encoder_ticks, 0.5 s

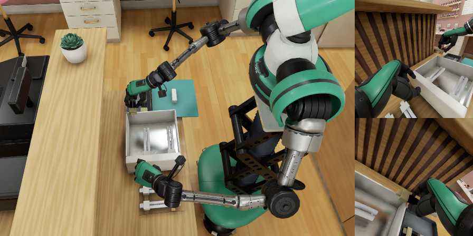R joints 43 31 -58 100 10 -65 60, 560 -63 155, 23 8 -97, 97 2 23, 9, tips 14 31 124, 16 65 126, 7 45 62, -11 43 56, -22 42 51. L joints 9 38 -6 94 87 -57 -19, 491 216 151, -2 -60 -80, -91 35 -24, 15, tips 15 -25 124, 16 -68 125, 6 -43 74, -10 -40 66, -21 -39 59. Torso joints 343. Base. Camera 427 716 1134, -4 -58 -81, -100 4 2
2536,2398,1390,3185,2167,1311,2735,9,14,31,124,16,65,126,7,45,62,-11,43,56,-22,42,51,2153,2485,1985,3112,3042,1399,1832,15,15,-25,124,16,-68,125,6,-43,74,-10,-40,66,-21,-39,59,343,0,0,2048

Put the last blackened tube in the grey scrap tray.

2472,2531,1433,3155,2220,1472,2689,0,17,61,111,21,34,112,7,45,63,-11,43,56,-22,42,52,2221,2502,1987,3013,3128,1271,1524,19,14,-23,124,15,-70,125,6,-44,74,-10,-40,66,-21,-39,60,343,0,0,2048
